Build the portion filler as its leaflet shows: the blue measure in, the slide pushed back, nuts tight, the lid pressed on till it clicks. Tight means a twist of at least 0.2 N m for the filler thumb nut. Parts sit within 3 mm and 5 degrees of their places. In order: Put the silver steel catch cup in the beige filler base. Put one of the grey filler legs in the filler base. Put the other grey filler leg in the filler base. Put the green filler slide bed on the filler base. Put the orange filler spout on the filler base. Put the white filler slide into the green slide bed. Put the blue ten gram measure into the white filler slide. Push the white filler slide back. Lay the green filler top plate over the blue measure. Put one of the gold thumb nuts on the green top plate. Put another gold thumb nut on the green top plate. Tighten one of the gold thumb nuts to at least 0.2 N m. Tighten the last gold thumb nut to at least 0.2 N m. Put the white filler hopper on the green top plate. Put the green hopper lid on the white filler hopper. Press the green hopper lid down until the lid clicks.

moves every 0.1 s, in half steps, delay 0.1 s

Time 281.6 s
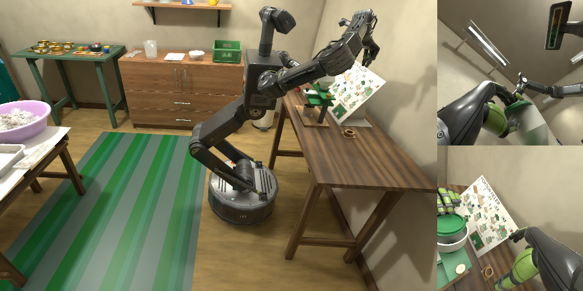C537 R665581522501600500590500544092t515493624i524600626m506600625r490540567l479539559e602556451 L650604571495494400501600494034t515478624i524429625m506429625r490460566l479461560e613620676

Lt500495500i500505500m500505500
hold
Lt500495500i500505500m500506500
Lt500496500i500505500m500506500
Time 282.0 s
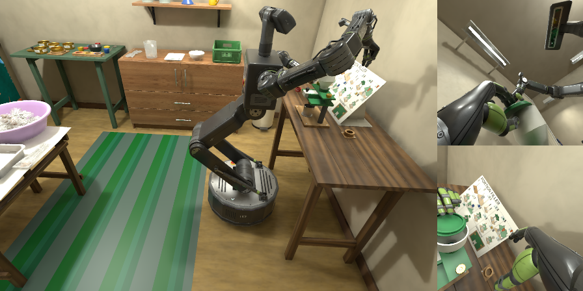C537 R665581522501600500590500544092t515493624i524600626m506600625r490540567l479539559e602556451 L650604571495494400501600494024t515473624i524433625m506434626r490460566l479461560e613620676

Lt500496500i500505500m500506500
Lt500496500i500505500m500506500
Lt500496500i500506500m500506500
Lt500496500i500506500m500506500
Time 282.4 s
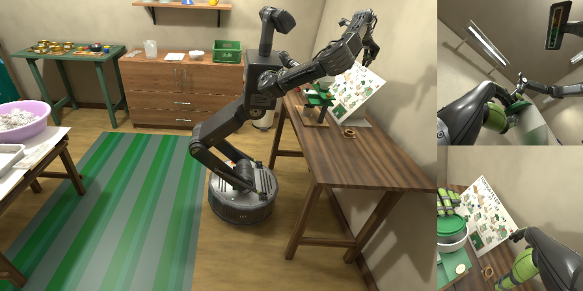C537 R665581522501600500590500544092t515493624i524600626m506600625r490540567l479539559e602556451 L650604571495494400501600494013t515468624i524440626m506442626r490460566l479461560e613620676

Lt500496500i500506500m500506500
Lt500496500i500506500m500506500
Lt500496500i500506499
Lt500496500i500504499m500502499
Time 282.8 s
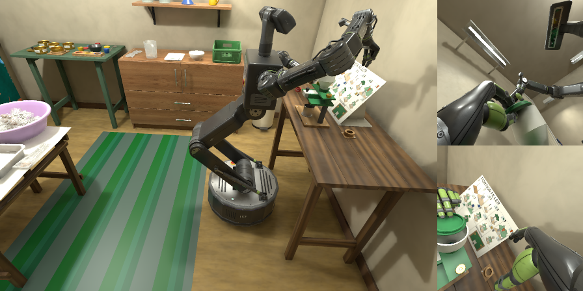C537 R665581522501600500590500544092t515493624i524600626m506600625r490540567l479539559e602556451 L650604571495494400501600494002t515464625i524447626m507448626r490460566l479461560e613620676

Lt500496499i499502499m500503498
Lt501491497i498504499m499505497r500499498l500500498
Lt501486495i498506498m499508496r500500497l501500497
Lt501486495i498507497r500500497
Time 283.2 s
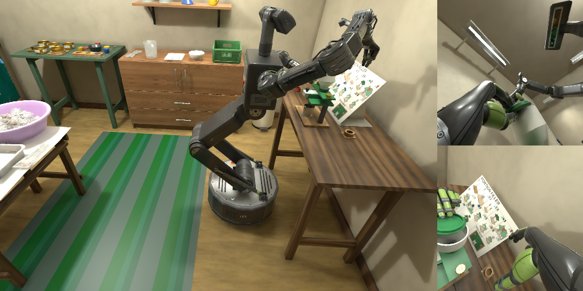C537 R665581522501600500590500544092t515493624i524600626m506600625r490540567l479539559e602556451 L650604571495494400501600494000t515463624i524448626m506449625r490460564l479461558e613620676

Lt501486495i498508497m499508497r500500497l501499497
Lr500500497
Lr500500497l500500498
Lr500500497l500500498
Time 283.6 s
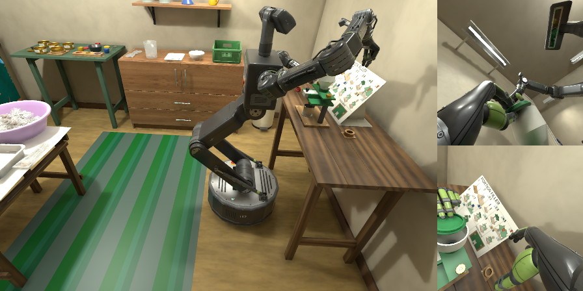C537 R665581522501600500590500544092t515493624i524600626m506600625r490540567l479539559e602556451 L650604571495494400501600494000t515463624i523448625m506449626r490460561l479460555e613620676

hold
Lm500507496r500499497l500499498
hold
hold
Lt501485495r499499499l500499499
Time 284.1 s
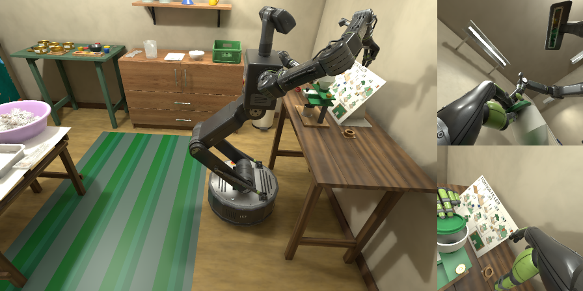C537 R665581522501600500590500544092t515493624i524600626m506600625r490540567l479539559e602556451 L650604571495494400501600494000t515463624i523449625m506449626r490458557l478459552e613620676

hold
L498500501
Li499506498r500499499
hold
L497500499
hold
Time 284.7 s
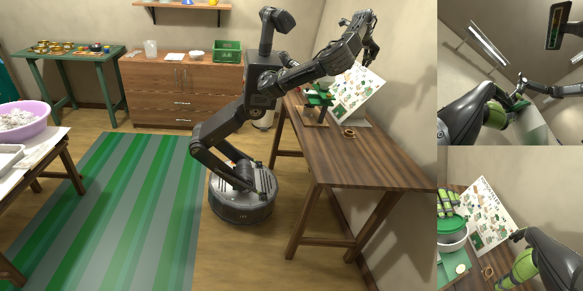C537 R665581522501600500590500544092t515493624i524600626m506600625r490540567l479539559e602556451 L650604571495494400501600494000t515463624i524448626m506449626r490458556l478459551e613620676

hold
L497496497
L498490494
L497486492
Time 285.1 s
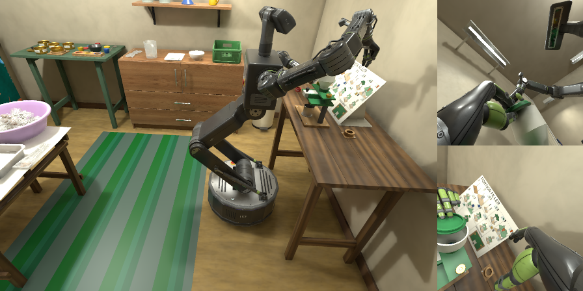C537 R665581522501600500590500544092t515493624i524600626m506600625r490540567l479539559e602556451 L650603571495494400501600494000t515463624i524448626m506449626r490458556l478459551e613620676

L497484491
L496480489
L496476489
L499472490
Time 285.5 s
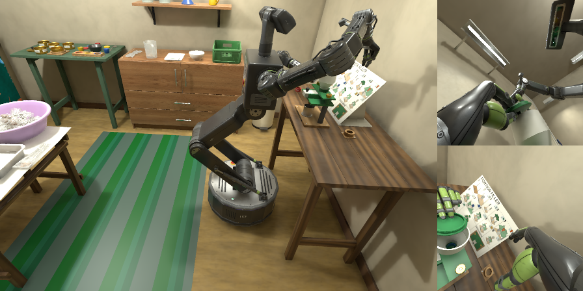C537 R665581522501600500590500544092t515493624i524600626m506600625r490540567l479539559e602556451 L650600568495494400501600494000t515463624i524448626m506449626r490458556l478459551e615619675

L499470490
L497472486
L494472483
L494468477
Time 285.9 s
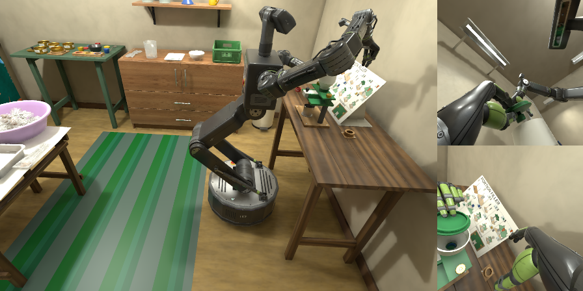C537 R665581522501600500590500544092t515493624i524600626m506600625r490540567l479539559e602556451 L649594566495494400501600494000t515463624i524448626m506449626r490458556l478459551e616618674

L494466475
L494468477
L496474480
L496484489
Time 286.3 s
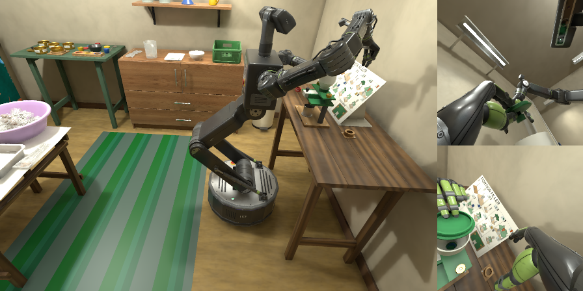C537 R665581522501600500590500544092t515493624i524600626m506600625r490540567l479539559e602556451 L649588561495494400501600494000t515463624i524448626m506449626r490458556l478459551e620617672

hold
hold
hold
hold
Rt500506500i500495500m500494500 L500498500502500493500
